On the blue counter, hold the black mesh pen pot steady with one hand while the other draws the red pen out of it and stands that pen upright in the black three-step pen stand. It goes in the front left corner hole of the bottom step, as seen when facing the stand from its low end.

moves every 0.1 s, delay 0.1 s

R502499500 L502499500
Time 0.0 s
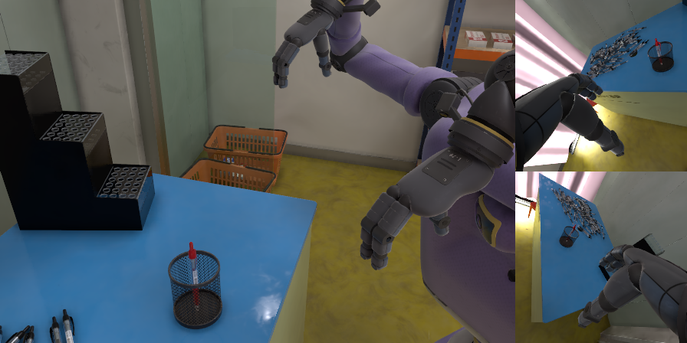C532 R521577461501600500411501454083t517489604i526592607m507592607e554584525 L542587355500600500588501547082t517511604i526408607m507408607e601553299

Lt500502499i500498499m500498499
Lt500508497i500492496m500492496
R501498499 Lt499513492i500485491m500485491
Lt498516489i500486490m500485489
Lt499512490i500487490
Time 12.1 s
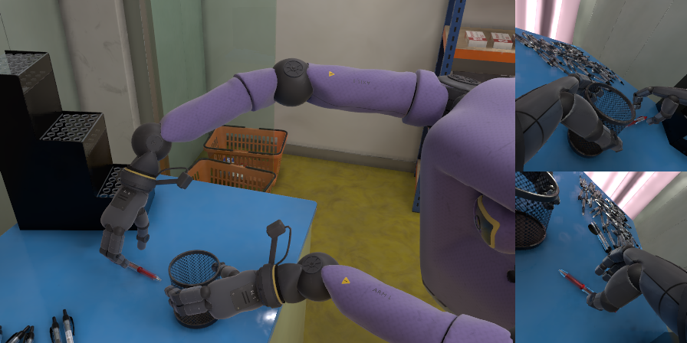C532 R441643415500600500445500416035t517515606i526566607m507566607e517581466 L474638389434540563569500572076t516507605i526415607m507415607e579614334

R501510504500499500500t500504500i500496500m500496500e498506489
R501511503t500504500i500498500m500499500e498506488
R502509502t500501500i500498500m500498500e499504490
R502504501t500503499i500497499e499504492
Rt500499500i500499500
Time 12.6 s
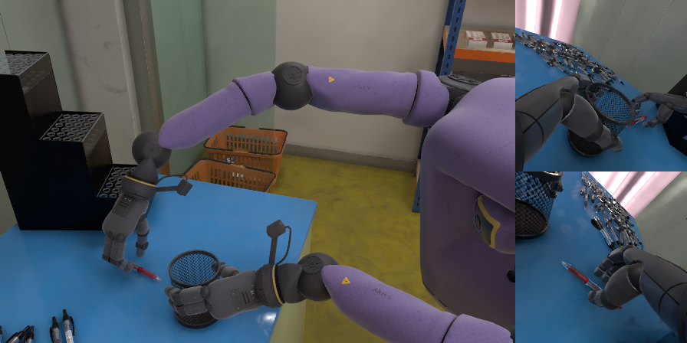C532 R441649417500600500446500416025t517521606i526561606m507561606e516581463 L474638389434540563569500572076t516507605i526415607m507415607e579614334

hold
Lt500491503m500507501
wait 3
R503498499
hold
hold
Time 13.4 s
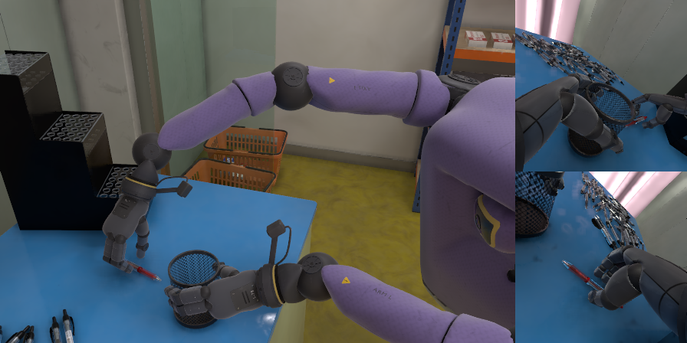C532 R441649416500600500446500416025t517520606i526560606m507560606e516581462 L474638389434540563569500572078t517508605i526414607m507414607e580614334

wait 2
R503500500
R503501500
R502501500
R502500500
R503501500
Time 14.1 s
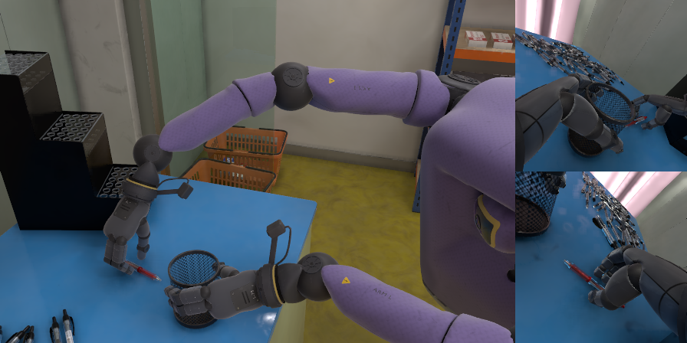C532 R441650416500600500446500416025t517520606i526560606m507560606e516582463 L474638389434540563569500572078t517508605i526414607m507414607e580614334

R503501500
R503501500
R503500500
R503500500
R503501500
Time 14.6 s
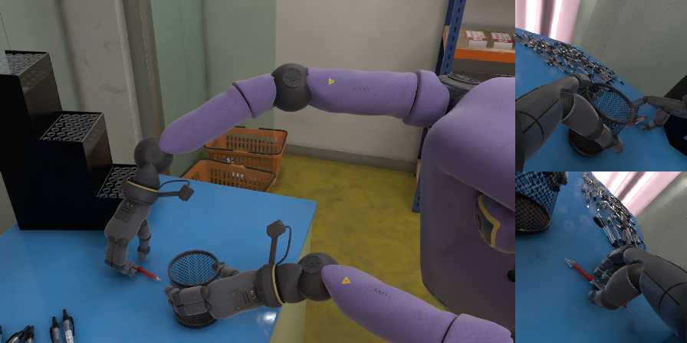C532 R441651416500600500446500416024t517520605i526560606m507560606e516582463 L474638388434540563569500572078t517508605i526414607m507414607e580614334

R502498500
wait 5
Rt500505500i500495500m500495500
hold
R503498500t500505500i500495500m500495500
Rt500504500i500495500m500495500
Rt500504500i500495500m500495500
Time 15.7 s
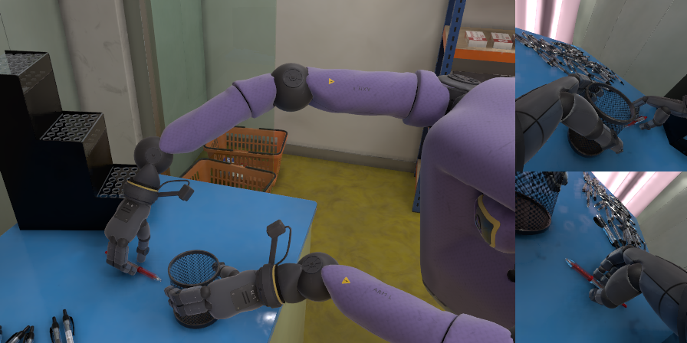C532 R442651417500600500446500416015t517525606i526555606m507555606e516582463 L474638389434540563569500572078t517508605i526414607m507414607e580614334

Rt500504500i500495500m500495500
Rt500505500i500495500m500495500
Rt500501500i500495500m500495500
Rt500503499i500499499m500500499
Rt500507498i500498498m500500499
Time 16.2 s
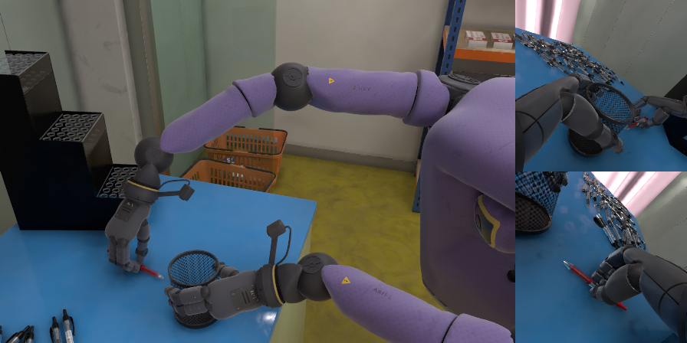C532 R442651417500600500446500416007t517527606i526549607m507549607e516582463 L474638388434540563569500572078t517508605i526414607m507414607e580614334

hold
Rt501508498i500496498m500498499
Rt501507498m500497499
Ri500495499
hold
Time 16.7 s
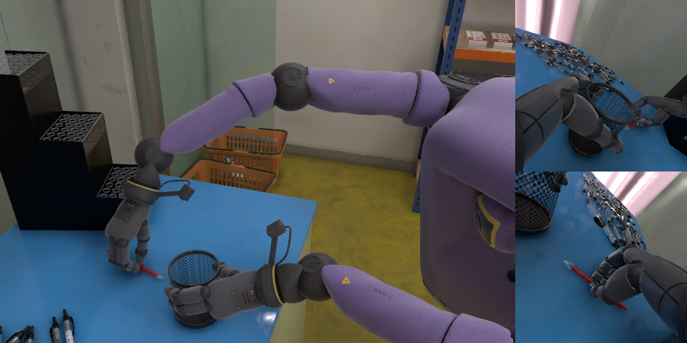C532 R442651417500600500446500416006t517529606i526550606m507550606e516582463 L474638389434540563569500572078t517508605i526414607m507414607e580614334

hold
hold
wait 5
R502499499
hold
hold
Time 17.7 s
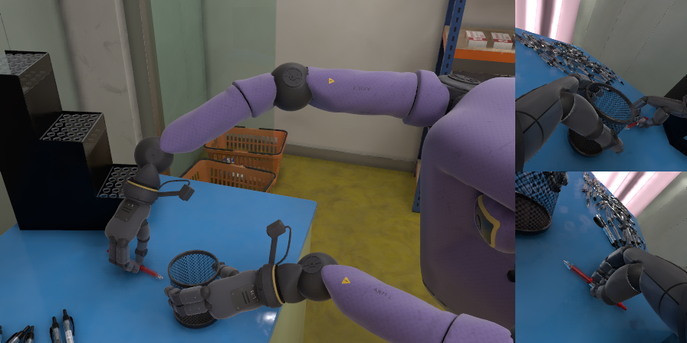C532 R441651416500600500446500416006t517528606i526550606m507550606e516582463 L474638389434540563569500572078t517508605i526414607m507414607e580614334

R501489500
R501477500
R502466500501500502500e502486505
R503463500502500504500e503483508
R503467500505500509500e505479509
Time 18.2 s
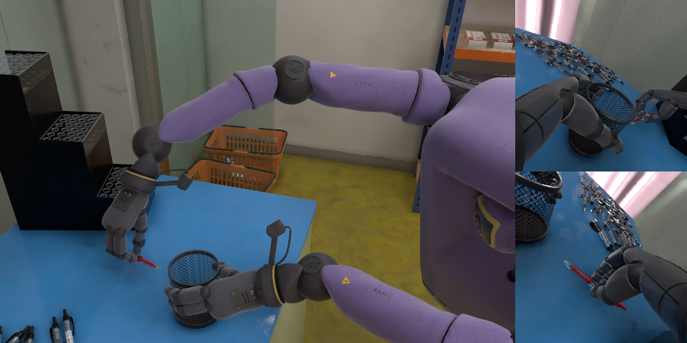C532 R441643416499600501446500416006t517528606i526550607m507550607e517578465 L474638389434540563569500572078t517508605i526414607m507414607e579614334

R503474500508499514500e505478508
R504478500509499516500e507476507
R504480502509499516500e507476502
R503480503509498516500e508476499
R503480505509499515500e509476496
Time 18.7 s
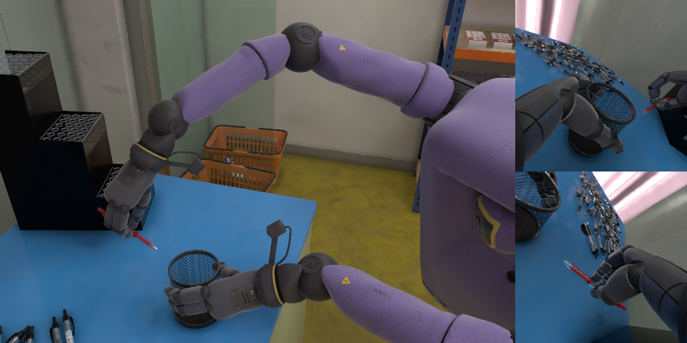C532 R441629417472595515448498415006t517528606i526550607m507550607e522560470 L474638388434540563569501572078t517508605i526414607m507414607e579614334

R503482507509499515500e509476492
R502483507508499515500e510478492
R502486508507499513500e507485494
R502489508507499511500e504493501
R502490508507499510500e502498506
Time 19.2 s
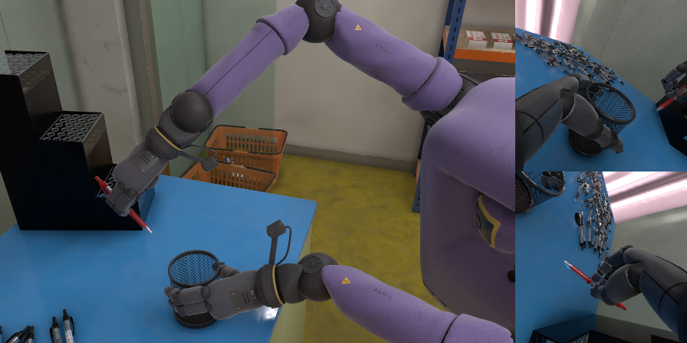C532 R441621421450583526450498413006t517528606i526550607m507550607e527550468 L474638389434540563569501572078t517508605i526414607m507414607e579614334

R502490510507499512500e500506516
R501489512508499515500e499514527
R500487514508499516500e499517529
R500486515509499516500e499515522
R500487515509499516500
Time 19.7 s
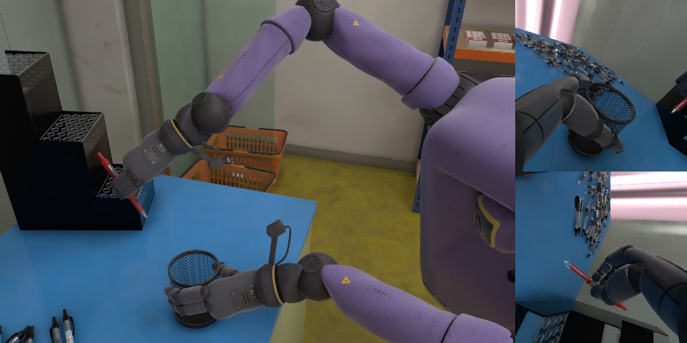C532 R440614428430561536453498412006t517528606i526550607m507550607e529554482 L474638389434540563569501572078t517508605i526414607m507414607e580614334

R500488515509499516500
R500488515509499516500
R500488514509499516500
R500488514509499516500
R500489515509499516500
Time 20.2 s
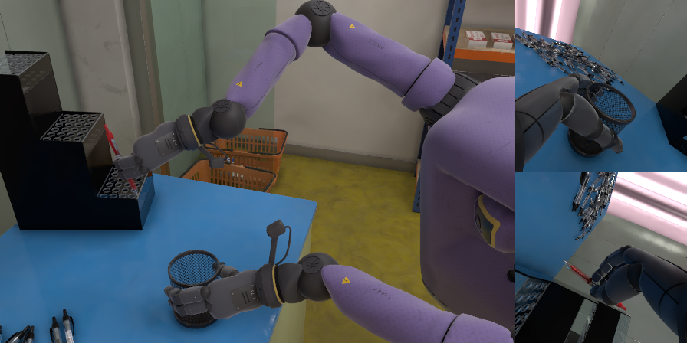C532 R439608437415531542455499411006t517528606i526550607m507550607e530560491 L474638389434540563569500572078t517508605i526414607m507414607e579614334

R499490516509499516500
R499490516509499515500
R500495513507499512500
R501501510504499507500
R501502506502499504500
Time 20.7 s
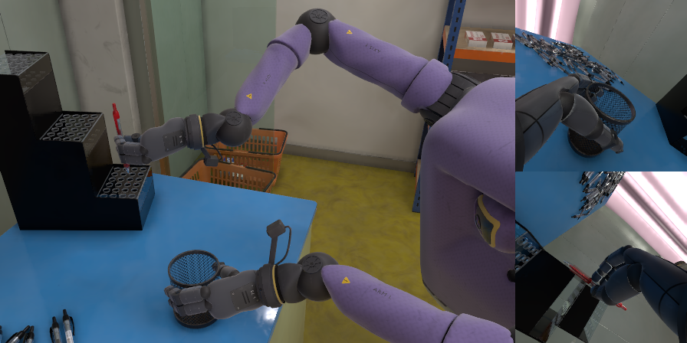C532 R438603444410503543457501410006t517528606i526550607m507550607e531565496 L474638389434540563569500572078t517508605i526414607m507414607e579614334

R501500502
hold
hold
R502507500
R502516500
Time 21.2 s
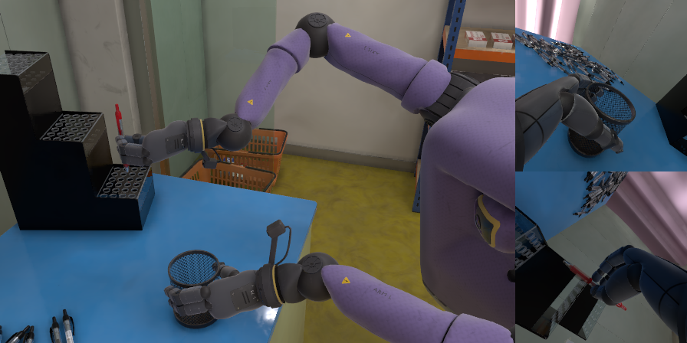C532 R438605446409499542458501409006t517528606i526550607m507550607e531567498 L474638389434540563569500572078t517508605i526414607m507414607e579614334

R502521500
R502520500t500506499i500495498m500497499
R501518499500500499500
R501513499
R502506500
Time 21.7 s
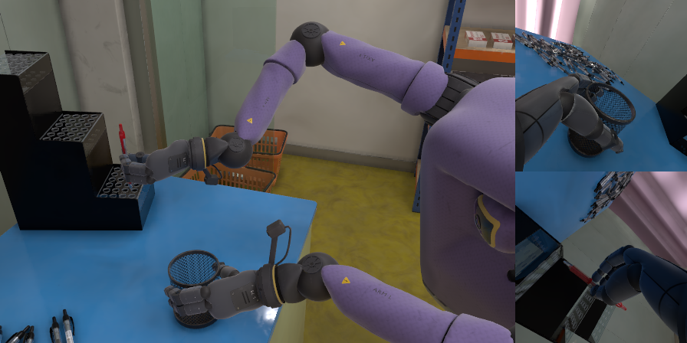C532 R438615446409500542458501409006t517528606i526549606m507549606e528571496 L474638389434540563569500572078t517508605i526414607m507414607e579614334

R502501500
hold
hold
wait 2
R501499500
R501501500
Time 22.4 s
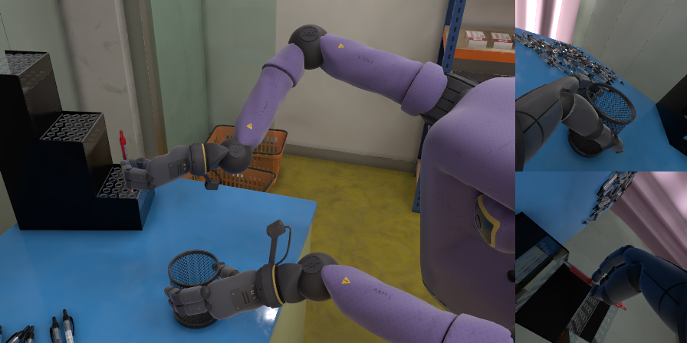C532 R438618446409500542458501409006t517528606i526549606m507549606e528572495 L474638388434540563569500572078t517508605i526414607m507414607e580614334

R502503499
R502504499
R501504500
R501504500
R502504500
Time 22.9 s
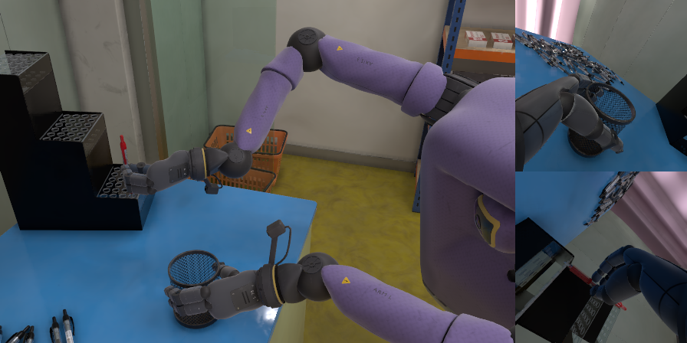C532 R438621446409500542458501409006t517528606i526549606m507549606e527573494 L474638389434540563569500572078t517508605i526414607m507414607e579614334

R502503500
R501503500
R501504499
R502504499
R502504500
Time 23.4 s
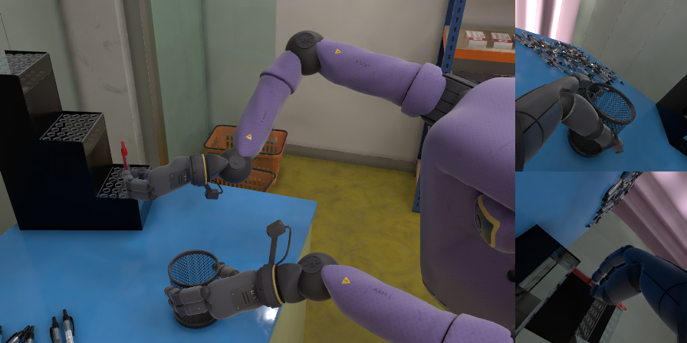C532 R438624446409500542458501409006t517528606i526549606m507549606e526575493 L474638389434540563569500572078t517508605i526414607m507414607e579614334

R501503500
R501503499
R502504499
R502504500
R501503500
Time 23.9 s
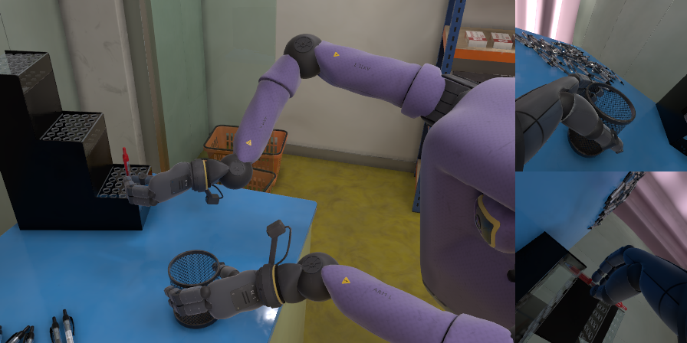C532 R438627446409500542458501409006t517528606i526549606m507549606e525576492 L474638389434540563569500572078t517508605i526414607m507414607e579614334

R501502500
R502501500
hold
hold
hold
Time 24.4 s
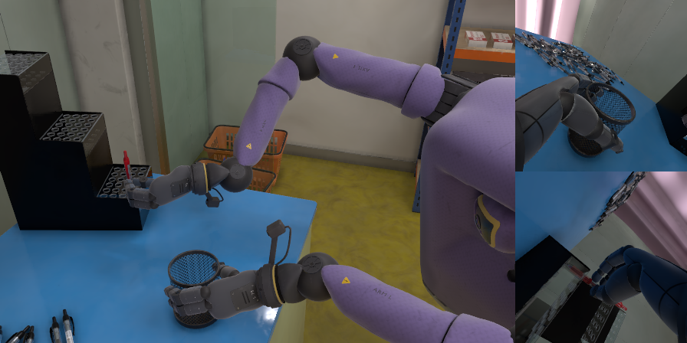C532 R438628446409500542458501409006t517528606i526549606m507549606e525577492 L474638389434540563569500572078t517508605i526414607m507414607e579614334

Rt500504499i500498499m500499499 Lt500495501i500505500m500504500
Rt500499500i500501500m500501500 Lt499500500i500499500m500499500
Rt500498500i500502500m500502500 L502498499t500502499i500498500m500498500
Rt500496500i500504500m500504500 Lt500504499i500496500m500496500
Rt500490500i500510500m500510500 Lt501508496i500489497m500489497
Rt500490499i500512500m500512500 Lt500514492i500483492m500484492
Lt500512493m500486492
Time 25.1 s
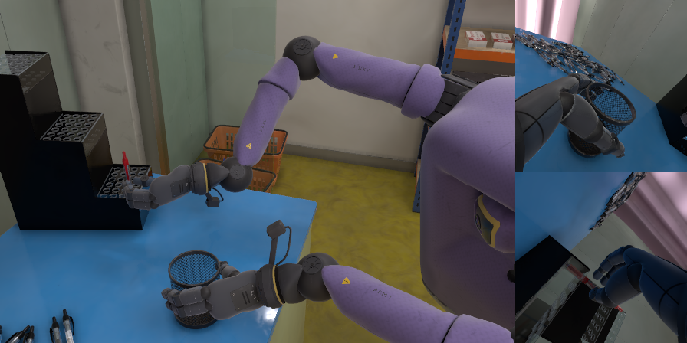C532 R438628446409500542458501409020t517521606i526557607m507557607e525577492 L474638388434540563569500572082t517514603i526406605m507406605e580614333

Lt498507495m500492495
Rt500499500 Lt500503498
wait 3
R502498499
L503498499
R505498498 L506496496
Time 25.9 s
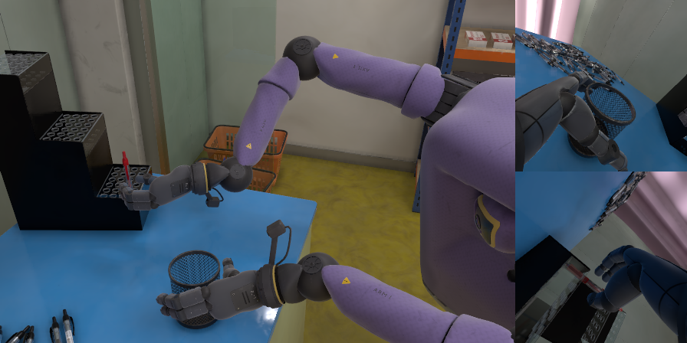C532 R438628446409500542458501409032t516516606i526563607m507563607e525577492 L474638388434540563569500572082t517524597i526395599m507395599e580614333

R509498496 L510493491
R514498494 L516489486
R517497492 L521486481
R521495491 L524484478e509495465
R524491489 L524482478e510492466
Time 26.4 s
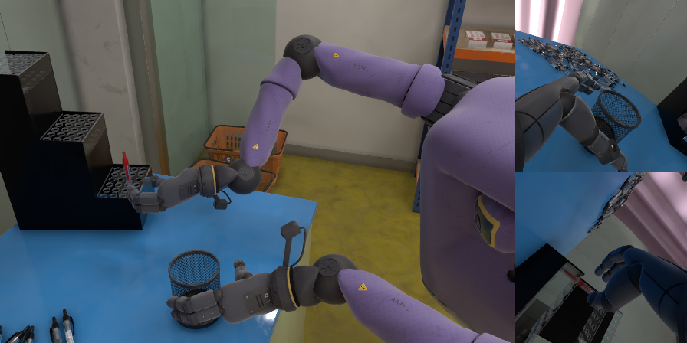C532 R443628443409500542458501409032t516516606i526563607m507563607e525576492 L480634383434540563569500573082t517525597i526395599m507395599e582615323

R524489489 L523480480e510491470
R522490491 L520477482
R517492493 L515479486
R512494495 L511484491
R508495496 L507491495
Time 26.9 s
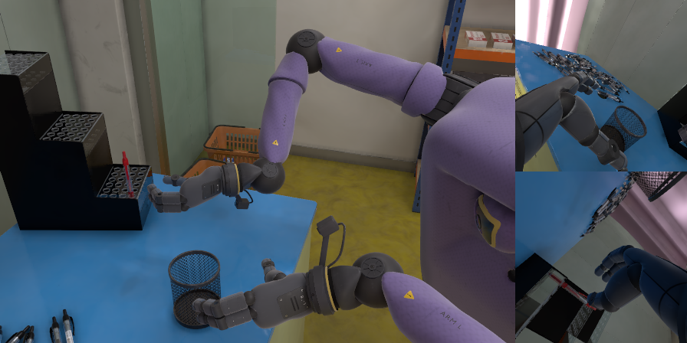C532 R455624438409500542458501409032t516516606i526563607m507563607e527574494 L491623372434540563569500573082t517525597i526395599m507395599e588609306

L503495498
hold
R501498500
hold
hold
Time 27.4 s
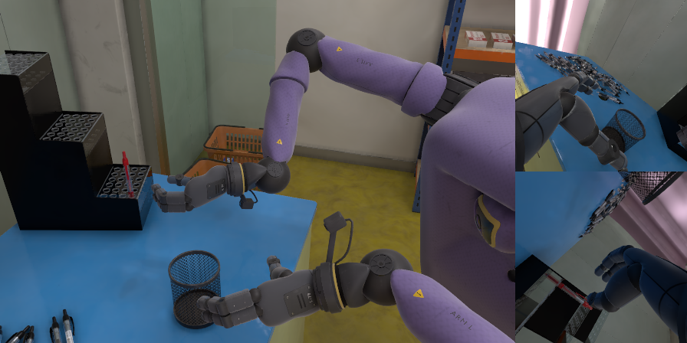C532 R456623437409500542458501409032t516516606i526563607m507563607e527574494 L492621371434540563569500573082t517525597i526395599m507395599e588609305

hold
hold
hold
L502499499
hold
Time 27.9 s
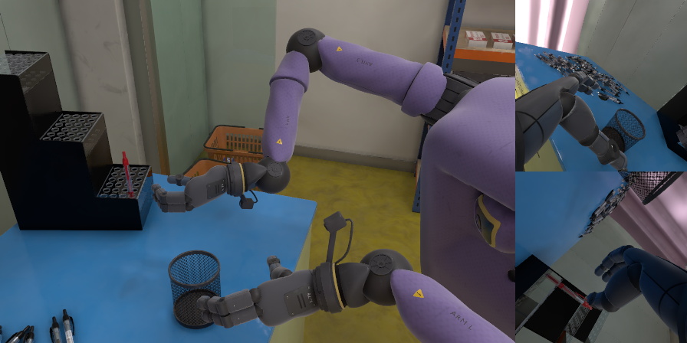C532 R456623437409500542458501409032t516516606i526563607m507563607e527574494 L492621371434540563569500572082t517525597i526395599m507395599e588609305

done
